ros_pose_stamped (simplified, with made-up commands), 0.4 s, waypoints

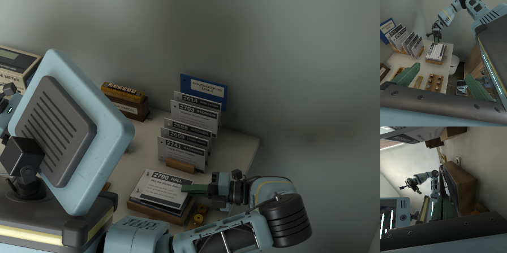R 417 -288 63, -7 99 -9, -1 -9 -100, 2. L 365 61 255, -2 -84 -54, -98 11 -14, 110. Base. Camera -530 -492 1295, 69 14 -71, 20 -98 0
right_pose: {position: {x: 0.4174, y: -0.2877, z: 0.0631}, orientation: {x: -0.739, y: -0.018, z: 0.029, w: 0.673}}
right_gripper: {position: 0.0018}
left_pose: {position: {x: 0.3651, y: 0.0612, z: 0.2551}, orientation: {x: 0.560, y: -0.678, z: 0.362, w: 0.310}}
left_gripper: {position: 0.1100}
base: {forward: 0.0000, left: 0.0000, turn_left: 0.000}

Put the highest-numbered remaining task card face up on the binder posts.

right_pose: {position: {x: 0.4174, y: -0.2877, z: 0.0571}, orientation: {x: -0.739, y: -0.017, z: 0.036, w: 0.672}}
right_gripper: {position: 0.0000}
left_pose: {position: {x: 0.3645, y: 0.0613, z: 0.2548}, orientation: {x: 0.560, y: -0.678, z: 0.361, w: 0.311}}
base: {forward: -0.0003, left: 0.0003, turn_left: 0.000}
